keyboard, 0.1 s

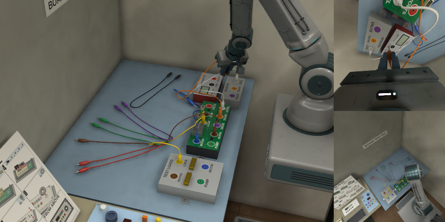R 237 860 1460, -14 88 45, -97 -2 -26, 11. Base. Camera 1008, 1 58 81, 100 -1 0

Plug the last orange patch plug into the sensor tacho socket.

> d17 f5 w11 i3 q3 j1 x11
